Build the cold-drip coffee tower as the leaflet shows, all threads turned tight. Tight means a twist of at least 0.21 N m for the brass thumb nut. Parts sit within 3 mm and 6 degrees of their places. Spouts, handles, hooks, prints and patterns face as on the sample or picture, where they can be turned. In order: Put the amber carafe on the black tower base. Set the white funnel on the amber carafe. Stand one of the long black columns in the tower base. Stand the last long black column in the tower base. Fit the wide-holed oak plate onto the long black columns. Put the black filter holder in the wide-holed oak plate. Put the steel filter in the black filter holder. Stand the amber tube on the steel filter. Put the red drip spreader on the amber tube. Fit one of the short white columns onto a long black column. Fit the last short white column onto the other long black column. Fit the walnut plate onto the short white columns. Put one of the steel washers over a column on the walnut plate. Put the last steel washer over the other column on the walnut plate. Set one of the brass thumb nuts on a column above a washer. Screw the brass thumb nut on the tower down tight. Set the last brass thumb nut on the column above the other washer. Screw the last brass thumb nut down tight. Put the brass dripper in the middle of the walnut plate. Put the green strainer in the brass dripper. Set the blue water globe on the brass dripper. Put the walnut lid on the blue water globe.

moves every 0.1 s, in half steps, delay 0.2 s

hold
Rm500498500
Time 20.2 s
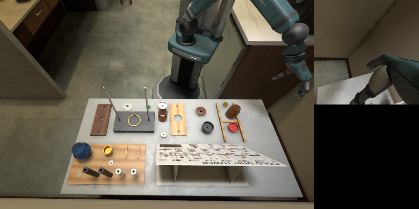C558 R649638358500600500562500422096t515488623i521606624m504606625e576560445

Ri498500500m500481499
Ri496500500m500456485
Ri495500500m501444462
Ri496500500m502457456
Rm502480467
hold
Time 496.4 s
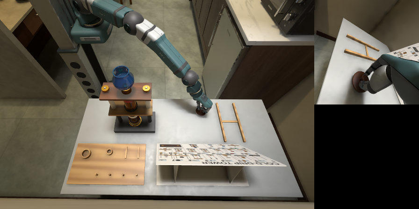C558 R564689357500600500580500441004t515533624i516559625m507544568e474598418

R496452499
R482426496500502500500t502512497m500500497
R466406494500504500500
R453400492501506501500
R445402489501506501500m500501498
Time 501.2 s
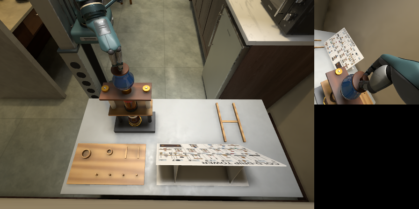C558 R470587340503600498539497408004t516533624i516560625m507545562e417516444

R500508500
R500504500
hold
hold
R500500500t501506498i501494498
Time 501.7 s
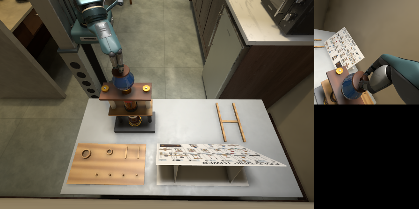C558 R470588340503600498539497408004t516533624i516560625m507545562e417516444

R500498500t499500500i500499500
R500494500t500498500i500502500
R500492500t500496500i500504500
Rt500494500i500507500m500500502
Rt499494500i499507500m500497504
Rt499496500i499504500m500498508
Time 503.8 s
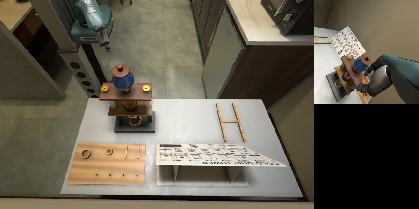C558 R455587364503600499537498407016t515525624i515568625m506543574e406511468

R491594503503500503500
R496578501
R496558501
R497530500500502500500
hold
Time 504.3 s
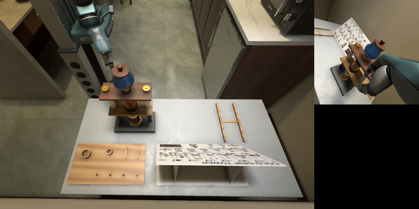C558 R453610366502600500537500407016t515525624i515568625m506544574e409512462

hold
R500498500500500500500
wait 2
R492480500500502500500t500488500i500513500
R482460501500504500500t500476500i500524500
R473444501500506500500t500476500i500524500
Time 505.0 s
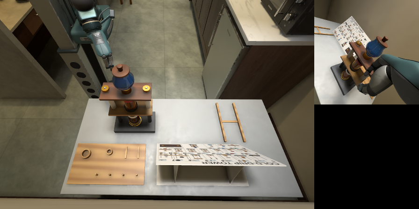C558 R452612366502600501536500407016t515525624i515568625m506544574e409512460

R467438501500508500500
R466436500500508500500
R466434500500508500500
R463434500500508500500t500499500
R466436500500508500500
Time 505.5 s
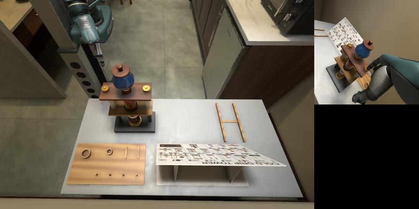C558 R445597366502600500530500405054t515500624i515594626m506544574e406511469

R469444500500508500500
R476456498501506501500
R484474498501504501500
hold
hold
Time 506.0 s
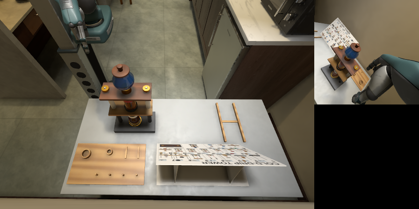C558 R438583366502600500524500403054t515499624i515594626m506544574e404512477

hold
hold
hold
hold
hold
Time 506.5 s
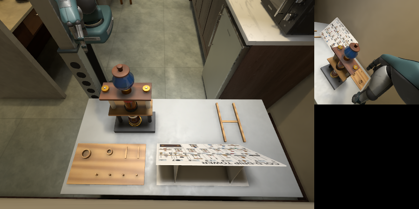C558 R437582366502600501523500403054t515499624i515594626m506544574e404512477

hold
hold
hold
hold
hold
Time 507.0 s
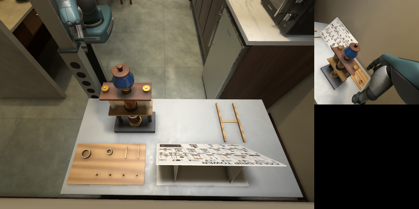C558 R437582366502600501523500403054t515499624i515594626m506544574e404512477

done
